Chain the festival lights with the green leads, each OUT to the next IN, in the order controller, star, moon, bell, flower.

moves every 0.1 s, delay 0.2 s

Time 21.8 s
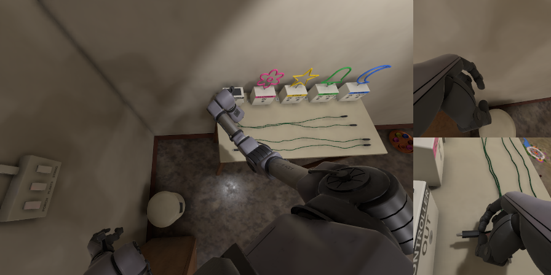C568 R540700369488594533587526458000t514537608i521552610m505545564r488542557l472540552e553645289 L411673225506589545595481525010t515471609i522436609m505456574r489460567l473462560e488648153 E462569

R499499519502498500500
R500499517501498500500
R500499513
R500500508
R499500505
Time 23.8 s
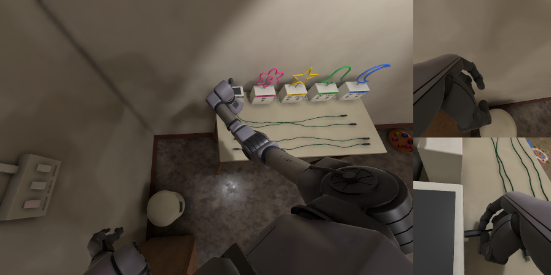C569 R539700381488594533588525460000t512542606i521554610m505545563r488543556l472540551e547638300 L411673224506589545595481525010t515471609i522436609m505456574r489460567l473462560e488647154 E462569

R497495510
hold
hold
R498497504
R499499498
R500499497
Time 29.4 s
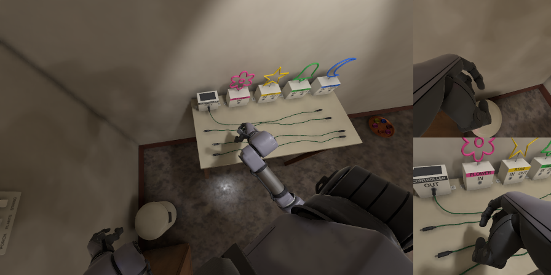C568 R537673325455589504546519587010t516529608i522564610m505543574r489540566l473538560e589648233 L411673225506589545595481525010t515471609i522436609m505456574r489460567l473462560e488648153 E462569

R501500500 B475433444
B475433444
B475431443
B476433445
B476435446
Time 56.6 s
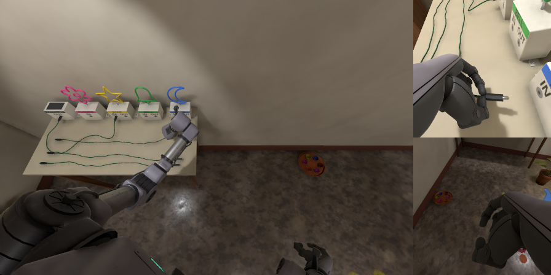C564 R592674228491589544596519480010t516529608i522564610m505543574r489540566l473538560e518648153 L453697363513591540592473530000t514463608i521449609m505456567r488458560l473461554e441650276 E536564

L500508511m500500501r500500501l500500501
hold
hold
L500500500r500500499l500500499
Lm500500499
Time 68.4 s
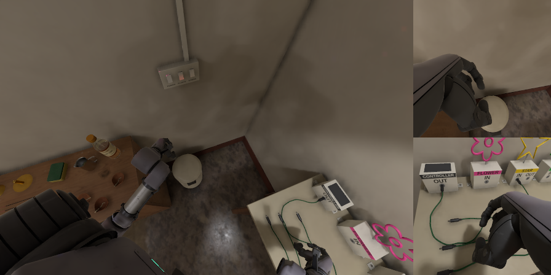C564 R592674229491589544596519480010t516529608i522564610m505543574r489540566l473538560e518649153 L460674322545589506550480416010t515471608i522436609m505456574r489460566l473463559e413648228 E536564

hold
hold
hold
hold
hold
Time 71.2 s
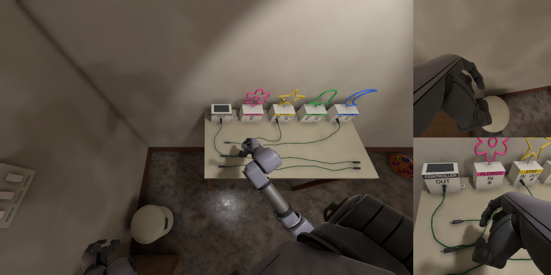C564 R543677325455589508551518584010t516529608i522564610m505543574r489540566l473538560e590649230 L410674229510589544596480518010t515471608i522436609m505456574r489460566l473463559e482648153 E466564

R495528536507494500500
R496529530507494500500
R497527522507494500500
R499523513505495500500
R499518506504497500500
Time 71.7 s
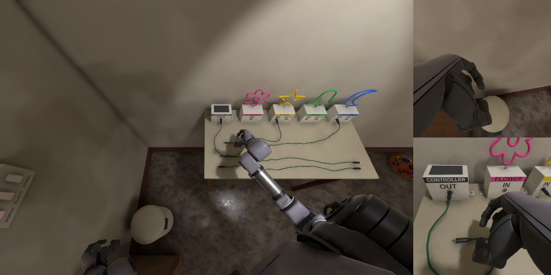C564 R540692345454588512542509591010t516529608i522564610m505543574r489540566l473538560e590651244 L410674229510589544596480518010t515471608i522436609m505456574r489460566l473463559e482648153 E466564

R499510502
hold
hold
hold
R496505500
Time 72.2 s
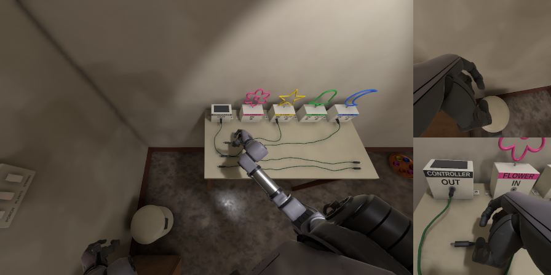C564 R539698347454587515538505592010t516529608i522564610m505543574r489540566l473538560e589651244 L410674229510589544596480518010t515471608i522436609m505456574r489460566l473463559e482648153 E466564

R491511500
R488517500
R490519500
R493519500
R497515500
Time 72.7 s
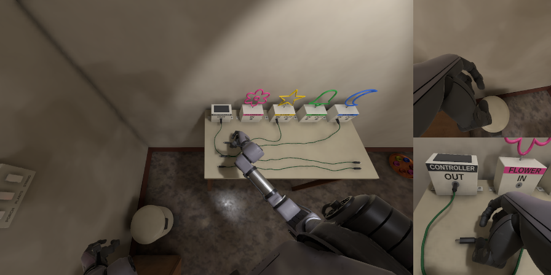C564 R536703347454587514538505592010t516529608i522564610m505543574r489540566l473538560e585652243 L410674229510589544596480518010t515471608i522436609m505456574r489460566l473463559e482648153 E466564

R499511500
R500507500
R500504500
hold
hold
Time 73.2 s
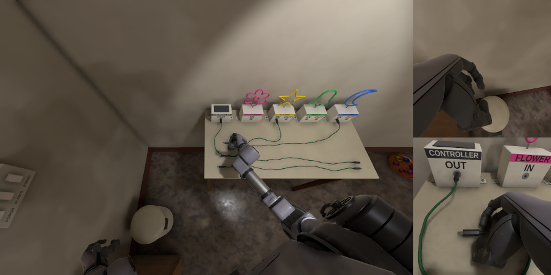C564 R535709347454587515538505592010t516529608i522564610m505543574r489540566l473538560e581653244 L410674229510589544596480518010t515471608i522436609m505456574r489460566l473463559e482648153 E466564

Rt500502500i500497500
Rt500504500i500495500
Ri500495500
Rt499503500i499495500
Rt499502500i499495500
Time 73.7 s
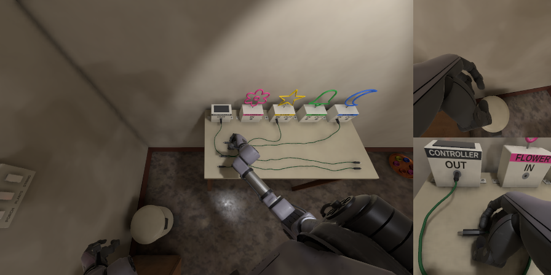C564 R535709347454587514538505592005t516532608i522559610m505543574r489540566l473538560e581653244 L410674229510589544596480518010t515471608i522436609m505456574r489460566l473463559e482648153 E466564

Rt499502501i499495500
Rt500503501i500495500
Rt500499500i500499499
Rt501503499i500496498m500500499l500500499
Rt501506497i500493496m500500497r500500497l500500497
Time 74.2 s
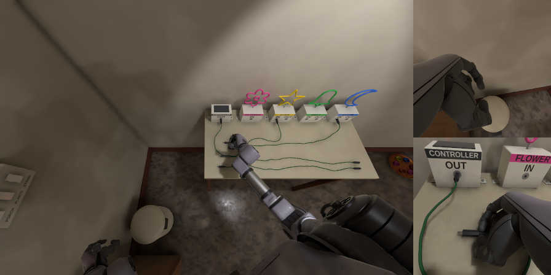C564 R535709347454587515538505592000t516534609i521554610m505543574r489540566l473538560e581653244 L410674229510589544596480518010t515471608i522436609m505456574r489460566l473463559e482648153 E466564

Rt501509497i500491495
Rm500500497r500500497l500500498
R500501500m500500497r500500497l500500498
Rm500500497l500500498
Rm500500497r500500497l500500498
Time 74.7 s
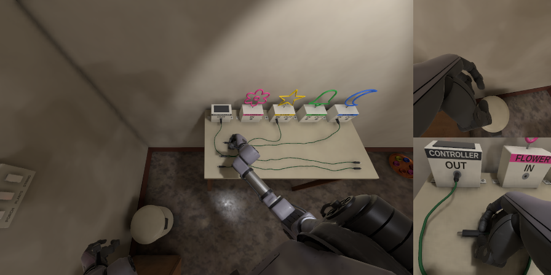C564 R534709347454587515538505592000t515534608i521553610m505543571r489540562l473538557e581653244 L410674229510589544596480518010t515471608i522436609m505456574r489460566l473463559e482648153 E466564

hold
Rm500500497r500501497l500501498
R502496500
R505490500m500500497r500501498l500501498
R513484501499504500500i499494497r500501499l500501498
R523481502499512500500t501504499i500496498m500501498r500501499
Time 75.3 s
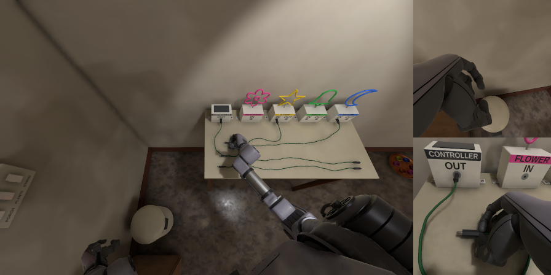C564 R535708347454587514538505592000t515536608i521552609m505544565r488541557l473539553e581653244 L410674229510589544596480518010t515471608i522436609m505456574r489460566l473463559e482648153 E466564

R533481502499519500500t501503499r500501500
R541483503499524500500t501504499m500501500
R547486504499526499500t501505498i499495497
R548489505499527499500t501506498i499494497
R548492504499527499500t502507497i500493496r500501499l500501500
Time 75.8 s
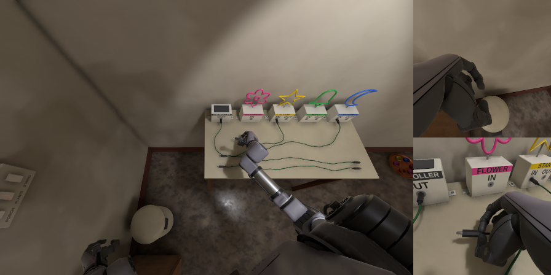C564 R551699349459588526563507577000t515536608i521552609m505545563r488542557l472540551e591650244 L410674229510589544596480518010t515471608i522436609m505456574r489460566l473463559e482648153 E466564

R548494505499527499500t502508497i499492496m500500499
R550496506498527499500t502509496i499491495
R549498507498527499500
R549499508498527499500
R548500508498527499500
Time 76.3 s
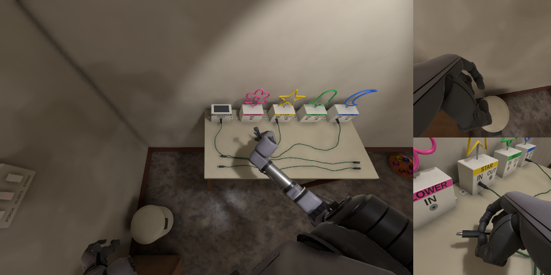C564 R577695352476589539592508539000t514536608i521551610m505545563r488543556l472540551e603646250 L410674229510589544596480518010t515471608i522436609m505456574r489460566l473463559e482648153 E466564

R549501509498527498500
R549502510498527498500
R548504512499527499500
R546505514499526499500
R541508515498525499500
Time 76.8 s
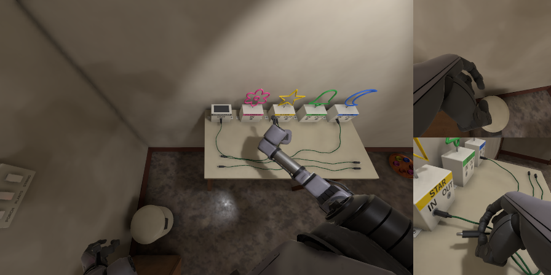C564 R603696357498590543599506491000t514536608i521551610m505545563r488543556l472540551e610640263 L410674229510589544596480518010t515471608i522436609m505456574r489460566l473463559e482648153 E466564

R534509516498521499500
R523510516499514499500
R514510514
R506508510
R502504504500500500500
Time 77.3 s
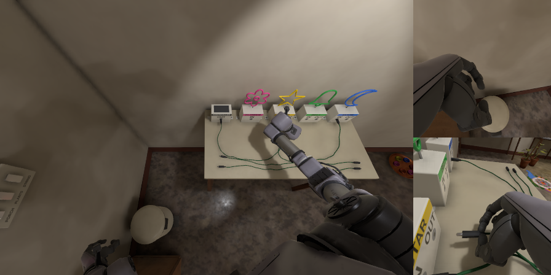C564 R622700365514591539590505457000t514536608i521551610m505545563r488543556l472540551e605637278 L410674229510589544596480518010t515471608i522436609m505456574r489460566l473463559e482648153 E466564

Rt502506497i499494496l500500499
Rt502504498i500496497
Rm500500501r500499501l500499501
R500500504499500500500m500500502
R500499510497499501500r500499502
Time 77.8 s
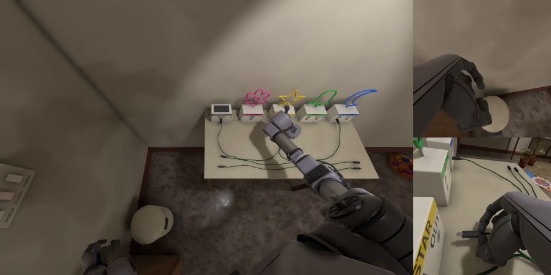C564 R623702367514591539590505457000t514536608i521552610m505545563r488543556l472540551e603638281 L410674229510589544596480518010t515471608i522436609m505456574r489460566l473463559e482648153 E466564

R499498514496499502500
R500498513496499502500
R500499510
R500500507
R500500506
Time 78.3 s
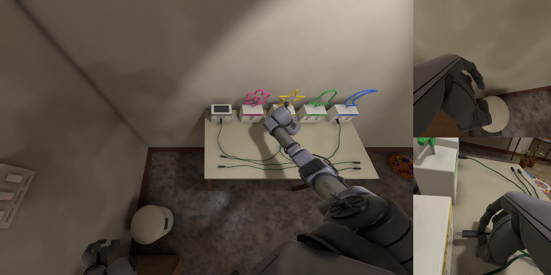C564 R623701372511593534590505457000t515536608i521552610m505545565r488542558l472540552e599637286 L410674230510589544596480518010t515471608i522436609m505456574r489460566l473463559e482648153 E466564

R500499505
R499499504
Rt502505498i500494497
Rt502506498m500500499r500500499
Rt502507498i499493496r500501498l500500499
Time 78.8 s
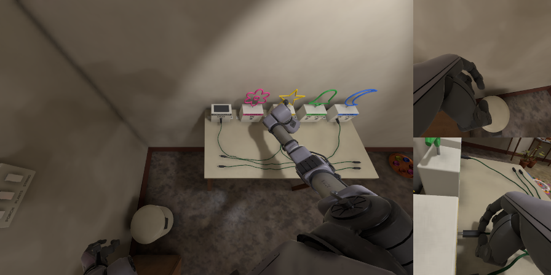C564 R622701374511593534590505457000t514536608i521552610m505545565r488542558l472540552e596636289 L410674229510589544596480518010t515471608i522436609m505456574r489460566l473463559e482648153 E466564

R500499502500500500500t502508497i499492495l500501499
R500498502499499500500t503512495i499488492
R501497503498496500500t504516491i499484488
R501497504499495500500
R500498506i499483488m500500499
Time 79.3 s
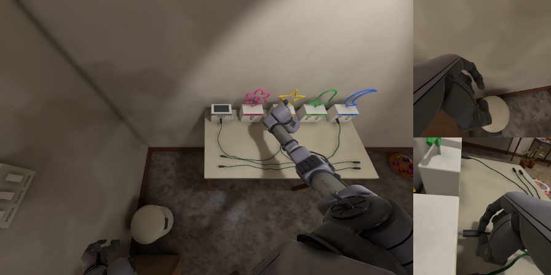C564 R622701374511594533591504458000t514538608i521552610m505545564r488543556l472540551e596636289 L410674229510589544596480518010t515471608i522436609m505456574r489460566l473463559e482648153 E466564

R498498507500499500500
R497497509
R496496511
R496496512
R495496514
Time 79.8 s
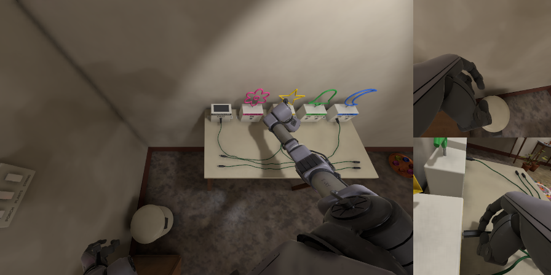C564 R623701375510594532592503461000t513539606i521552610m505545563r488543556l472540551e595636291 L410674229510589544596480518010t515471608i522436609m505456574r489460566l473463559e482648153 E466564

R495495516
R494494517
R495494517
R495493518
hold
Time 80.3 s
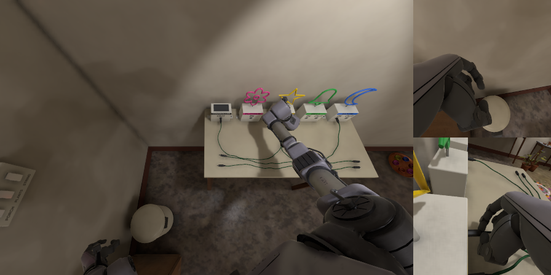C564 R622701377511594531592503460000t513540606i521553610m505545563r488543556l472540551e593635294 L410674229510589544596480518010t515471608i522436609m505456574r489460566l473463559e482648153 E466564

R498495511
R501498501
R502500496
R502501497
R501501498
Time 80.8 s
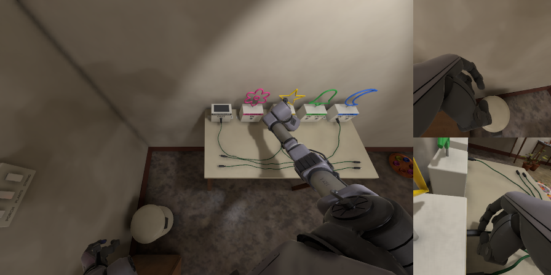C564 R622701376510594533592504461000t513540607i521553610m505545563r488543556l472540551e595636291 L410674229510589544596480518010t515471608i522436609m505456574r489460566l473463559e482648153 E466564

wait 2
R500500498t504513494i499485489m500500501
Rt503504498i500496495m500499505r500498504l500498503
Rt502494501i501507498m500499509r500497507l500499505
Rt501491502i501512499m500501507r500499506l501498507
Rt501491502i501512501m500500506r500499506l500499506
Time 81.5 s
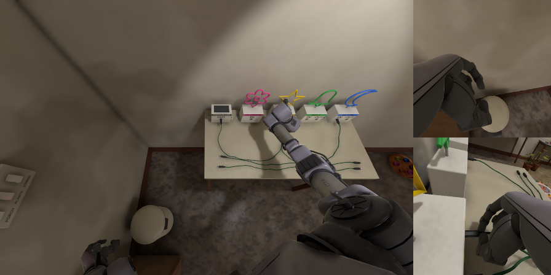C564 R623701376510594533592504461000t514538607i521553610m505544566r488542558l472539553e596636290 L410674230510589544596480518010t515471608i522436609m505456574r489460566l473463559e482648153 E466564

Rt500494501i500506501
Rt500498499
Rt500500499m500500501
R500498499t500501500
R499495497
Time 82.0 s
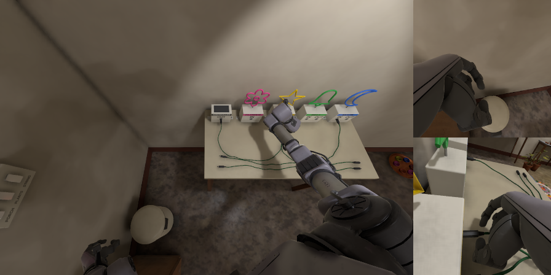C564 R623701375510594533592504461010t515528608i522564610m505544574r489540566l473538560e596636289 L410674229510589544596480518010t515471608i522436609m505456574r489460566l473463559e482648153 E466564

R497491494500498500500
R492485488500494501500
R486481483500487502500
R481482479500479503500
R475483477500475504500
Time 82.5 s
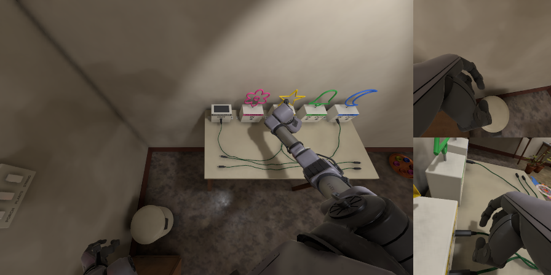C564 R620696372507594534594504467010t515529609i522564610m505544574r489540566l473538560e602636285 L410674229510589544596480518010t515471608i522436609m505456574r489460566l473463559e482648153 E466564

R471484476501473504500
R468486477501472504500
R465487476500472505500
R462487474500472505500
R460488474500473505500
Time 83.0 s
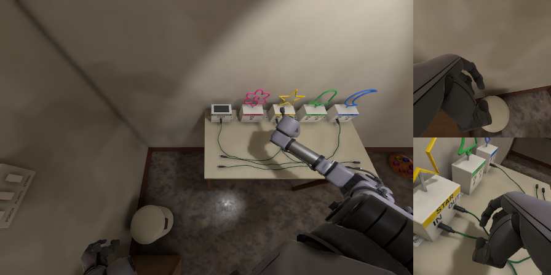C564 R606687360487593534599510512010t515529609i522564610m505544574r489540566l473538560e624626270 L410674229510589544596480518010t515471608i522436609m505456574r489460566l473463559e482648153 E466564

R456488472500473504500
R453488472500474504500
R451490471500476504500
R450490471500478504500
R449491470501480504500
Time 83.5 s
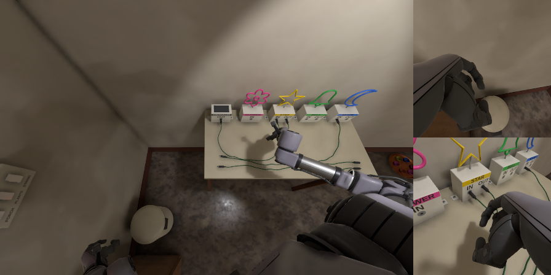C564 R583681345467592522582516555010t515529609i522564610m505544574r489540566l473538560e634616263 L410674229510589544596480518010t515471608i522436609m505456574r489460566l473463559e482648153 E466564

R450491471501482503500
R449491471500485502500
R449492472500487502500
R454493475500490502500
R465495480500493501500
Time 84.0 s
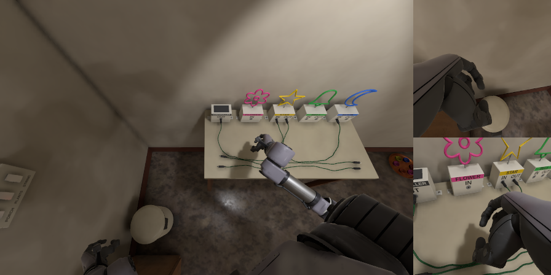C564 R557676329457590511560519578010t515529609i522564610m505544574r489540566l473538560e617636242 L410674229510589544596480518010t515471608i522436609m505456574r489460566l473463559e482648153 E466564

R479497487500496501500
R490498494
R498500499
hold
hold
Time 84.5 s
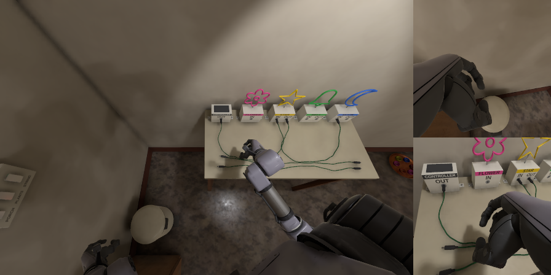C564 R543674321455589507552519583010t515529609i522564610m505544574r489540566l473538560e589648226 L410674229510589544596480518010t515471608i522436609m505456574r489460566l473463559e482648153 E466564

hold
hold
B498495496
B496487489
B493478480
B489469472
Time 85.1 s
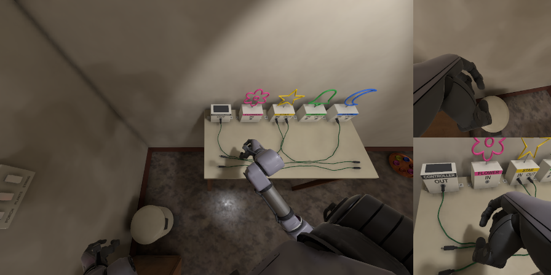C564 R543674321455589507552520583010t515529609i522564610m505544574r489540566l473538560e589648226 L410674229510589544596481518010t515471608i522436609m505456574r489460566l473463559e482648152 E466564

B485460465
B483453459
B481446453
B478441448
B477438445
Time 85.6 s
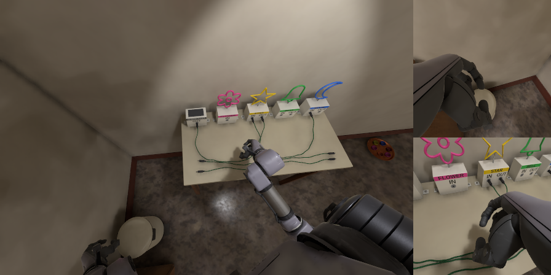C564 R543674321455589507552520583010t515529609i522564610m505544574r489540566l473538560e586648226 L410674229510589544596480518010t515471608i522436609m505456574r489460566l473463559e480648151 E466564

B475435442
B475434441
B474433441
B475435443
B476438445
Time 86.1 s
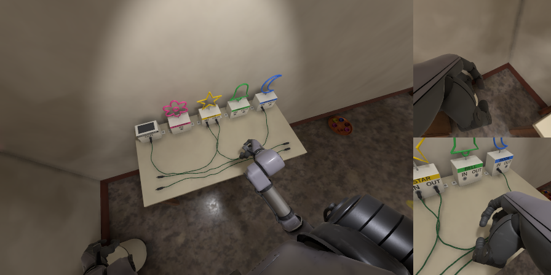C564 R544674321455589507552520583010t515529609i522564610m505544574r489540566l473538560e589648226 L410674230510589544596480518010t515471608i522436609m505456574r489460566l473463559e482648153 E466564

B478442447
B480446452
B483451457
B485459464
B488466470
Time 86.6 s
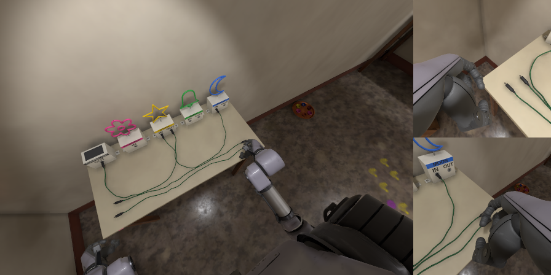C564 R544674321455589507552520583010t515529609i522564610m505544574r489540566l473538560e586648226 L410674230510589544596480518010t515471608i522436609m505456574r489460566l473463559e480648151 E466564

B492476478
B495485486
B498493493
B501494495
B504488490
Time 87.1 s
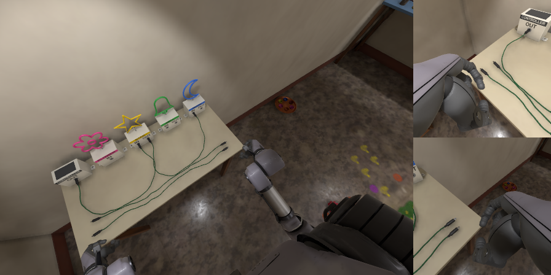C564 R544674321455589507552520583010t515529609i522564610m505544574r489540566l473538560e589648226 L410674230510589544596480518010t515471608i522436609m505456574r489460566l473463559e482648153 E466564

B507478481
B509468473
B511458465
B513450458
B514444453
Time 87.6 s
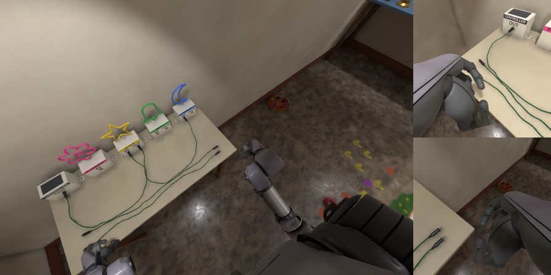C564 R543674321455589507552520583010t515529609i522564610m505544574r489540566l473538560e587648225 L410674229510589544596480518010t515471608i522436609m505456574r489460566l473463559e481648150 E466564

B515439448
B516436445
B517432442
B518430440
B517431441
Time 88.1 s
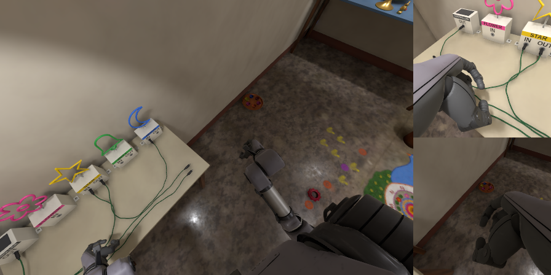C564 R543674321455589507552520583010t515529609i522564610m505544574r489540566l473538560e587648225 L410674229510589544596481518010t515471608i522436609m505456574r489460566l473463559e481648149 E466564

B517433443
B516434444
B516438447
B514444452
B513450457
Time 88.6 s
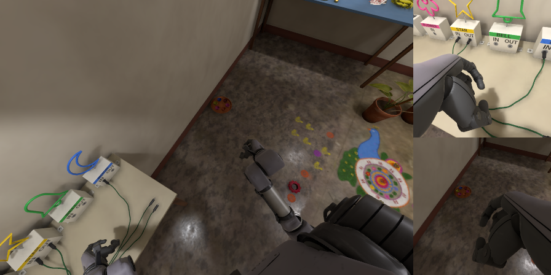C564 R543674321455589507552520583010t515529609i522564610m505544574r489540566l473538560e587648225 L410674230510589544596480518010t515471608i522436609m505456574r489460566l473463559e481648149 E466564

B511457463
B510465470
B507474477
B505483485
hold
